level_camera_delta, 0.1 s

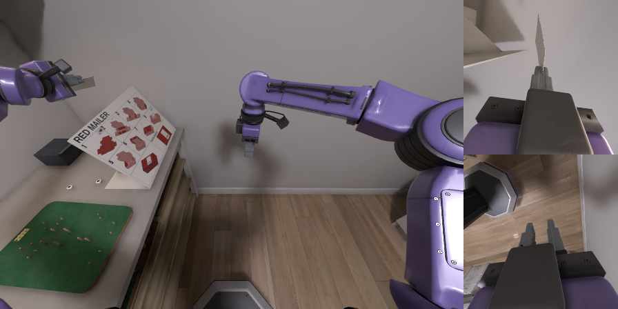R 61 371 392, 0 100 0, 16 0 99, 26. L -521 191 544, -11 28 95, -26 -93 24, 0. Base. Head 0 45. Camera 563, 0 71 71, 100 0 0

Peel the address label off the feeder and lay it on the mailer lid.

L565502503500513500499 B500500500
